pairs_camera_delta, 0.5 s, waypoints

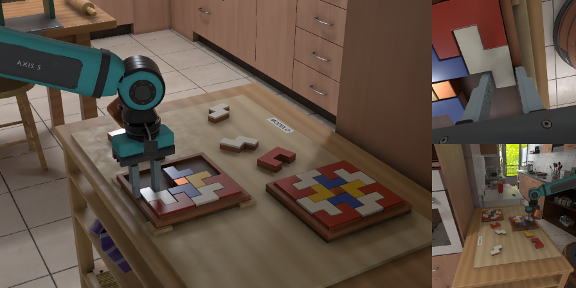R -139 87 1249, 0 88 47, -87 23 -43, 30. Camera 704, 0 -88 -47

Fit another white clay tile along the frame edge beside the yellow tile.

position x=+27 y=-44 z=+17 rotation rx=+0.0 ry=-4.6 rz=-2.5 grip=+11
